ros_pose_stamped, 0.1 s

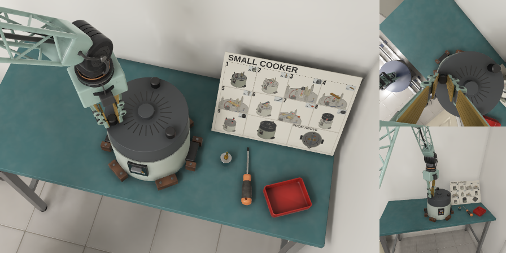R 676 -328 1014, 0 0 -100, 65 -76 0, 29. Base. Camera 168 -679 2141, 43 10 -90, 24 -97 0
pose: {position: {x: 0.6764, y: -0.3276, z: 1.0137}, orientation: {x: 0.939, y: 0.344, z: 0.001, w: 0.001}}
gripper: {position: 0.0286}
base: {forward: 0.0000, left: 0.0000, turn_left: 0.000}

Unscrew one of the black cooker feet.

pose: {position: {x: 0.6764, y: -0.3275, z: 1.0137}, orientation: {x: 0.860, y: 0.510, z: 0.001, w: 0.001}}
gripper: {position: 0.0000}
